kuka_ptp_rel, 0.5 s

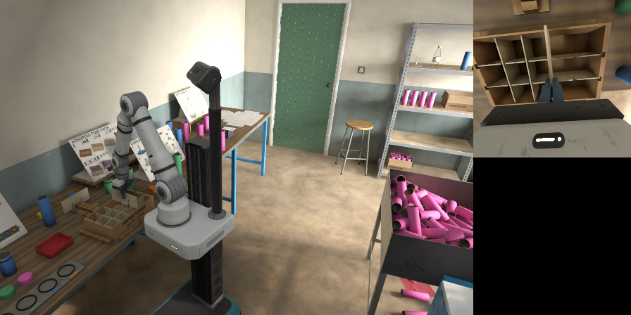R joints 90 23 134 3 18 -15, 62 -390 145, 1 -8 -100, -98 -21 0, 2. Torso joints 590. Base. Camera 837 917 1057, -73 -53 -43, -59 81 1

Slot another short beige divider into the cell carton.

PTP_REL {A1 -0.66, A2 5.34, A3 -4.05, A4 -2.99, A5 3.63, A6 3.47}
GRIP(0.1)
